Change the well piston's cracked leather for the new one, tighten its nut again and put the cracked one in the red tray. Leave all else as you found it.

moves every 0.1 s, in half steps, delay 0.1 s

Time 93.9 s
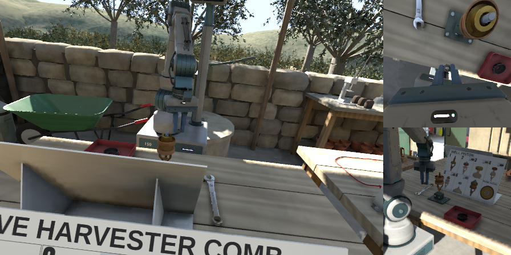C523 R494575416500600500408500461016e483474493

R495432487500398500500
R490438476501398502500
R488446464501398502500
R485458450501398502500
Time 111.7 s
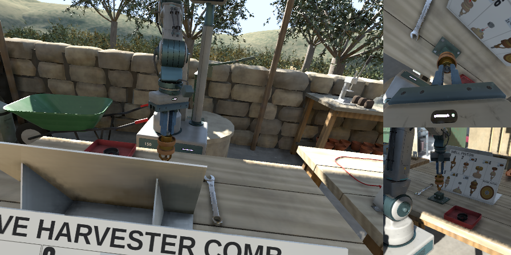C523 R486567389499600500411499455016e476476470

R501500502501620497500
R501500502500620500500
R501500504500620500500
R501500504499618498500
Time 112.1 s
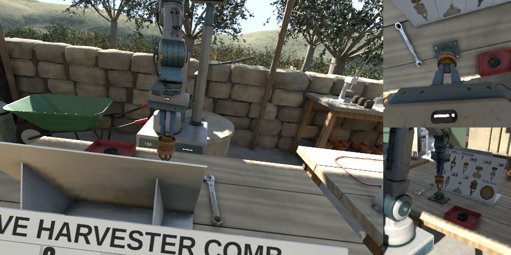C523 R486567389500600500404500529016e477476470

R501500504501618497500
R501500502501620497500
R501500502499620498500
R503500501499620498500
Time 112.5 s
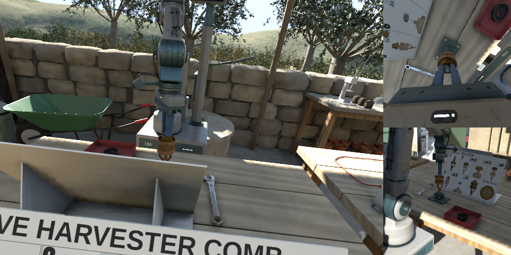C523 R486567389500600500461500592016e478476470

R503500501499620498500
R503500501499620498500
R503500501499618498500
R503500501499610498500
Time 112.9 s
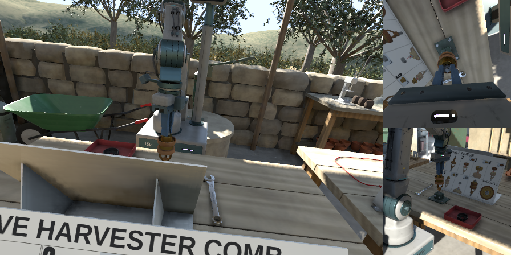C523 R486567389500600500555500584016e479476471

R503500501499572498500
R502500499500528500514
R502500499500504500510
R500500500500492500500
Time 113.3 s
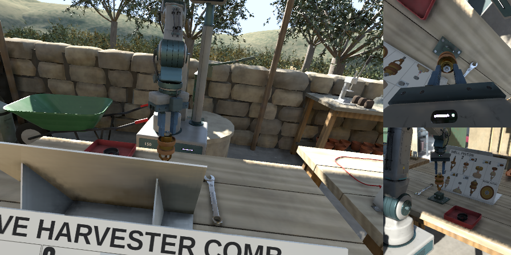C523 R486567389500600500578500562030e479476471

R498500501500452500500
R498500501500406500500
R500500500500384500500
R500500500500380500500
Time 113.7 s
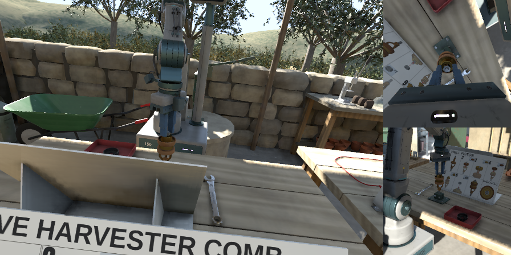C523 R486567389500600500533500594026e479476471

R500500500500380500500
R500500500501380502500
R500500500501382502500
R500500500500380500500
